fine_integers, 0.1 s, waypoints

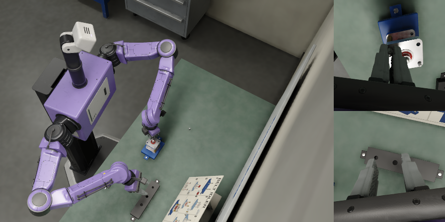R 473 -245 136, 51 14 -85, 26 -97 0, 41. L 383 35 102, 0 0 -100, 85 -52 0, 9. Base. Camera 706 -690 1775, -16 47 -87, 92 38 4
47336,-24500,13555,-29275,-3812,-8418,4052,38300,3453,10153,-27385,-15354,-45,912,0,0,0

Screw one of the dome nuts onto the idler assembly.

47324,-24418,13558,-29274,-3845,-8454,4052,38297,3469,10228,-30697,-6663,-27,0,-5,-1,11
